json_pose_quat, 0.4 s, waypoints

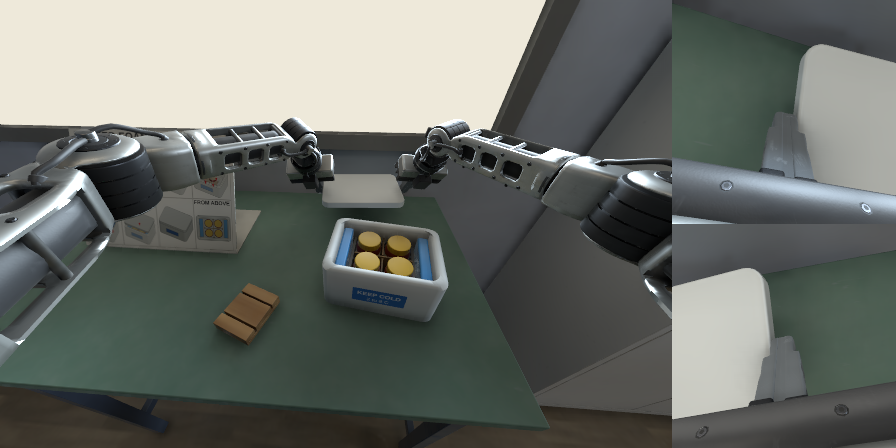R 697 -144 109, 51 17 -84, 14 -98 -12, 0. L 680 98 108, 53 -9 -85, 1 -99 11, 0. Base. Camera 125 7 439, 77 6 -64, 8 -100 0
{"right": {"position": [0.697, -0.144, 0.109], "rotation": [0.076, -0.959, -0.053, -0.268], "gripper": 0.000}, "left": {"position": [0.680, 0.098, 0.108], "rotation": [0.055, 0.960, 0.018, 0.273], "gripper": 0.000}, "base": [0.000, 0.000, 0.000]}

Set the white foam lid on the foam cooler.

{"right": {"position": [0.630, -0.153, 0.161], "rotation": [0.069, -0.960, -0.023, -0.271]}, "left": {"position": [0.628, 0.086, 0.161], "rotation": [0.065, 0.960, -0.013, 0.271]}}
